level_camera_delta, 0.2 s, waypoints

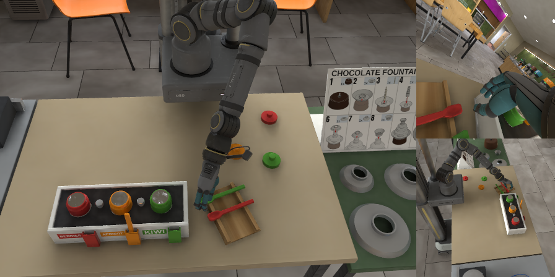R 17 870 507, -4 97 -22, -46 -21 -86, 25, tips 13 21 105, 18 58 106, 4 58 106. Base. Camera 962, 2 77 64, 100 -2 0

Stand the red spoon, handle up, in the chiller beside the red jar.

R530515511510480508499t500500500i500500500m500500500 B500500500
